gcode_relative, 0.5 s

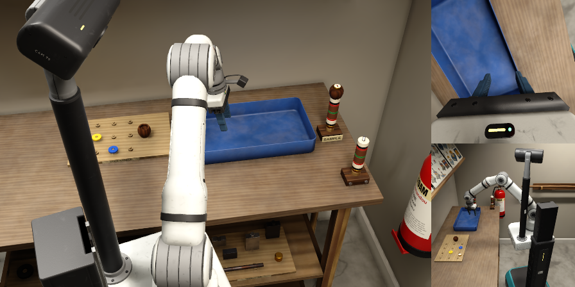R 362 527 142, 18 -11 -98, -52 -85 0, 55. Base. Camera -71 -582 1138, 25 69 -68, 93 -36 -2

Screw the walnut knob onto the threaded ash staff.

G91 G1 X-92.8 Y73.5 Z-11.7 A2.7 B4.9 C1.1 S54.8
